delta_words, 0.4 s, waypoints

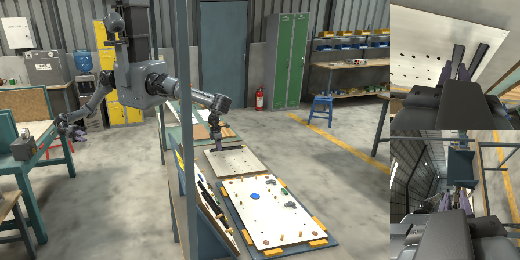R -650 557 1338, 80 0 -60, -12 98 -16, 24. L 132 756 1546, 17 98 3, -20 0 98, 21. Base. Camera 821, -1 37 93, 100 4 0

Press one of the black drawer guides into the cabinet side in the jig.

R right 0 tipaway 0 L right 2 up 5 near 5 tipaway 1 cw 1 close 21 B500500500
